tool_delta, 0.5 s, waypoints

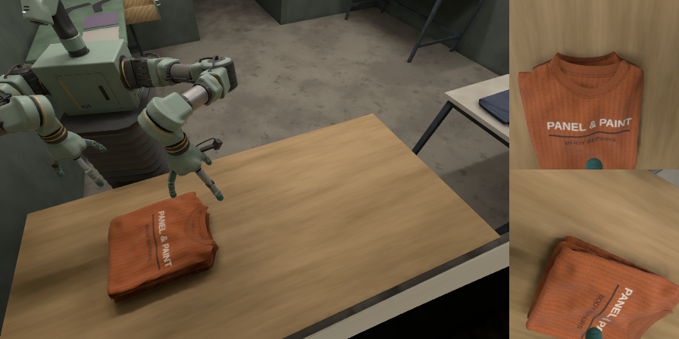R -556 613 488, -2 100 5, 96 0 28, 142, tips 0 -82 147, 71 41 147, -71 41 146. L -172 583 401, 16 99 -4, 75 -14 -64, 142, tips 0 82 147, 71 -41 146, -71 -41 146. Base. Camera 893, -2 79 61, 100 2 0

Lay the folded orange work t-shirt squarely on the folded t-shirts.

R501501500500500502500t500500500i499499500m500500500 L507502501500500499500t500499500i499501500m500500500 B500500500
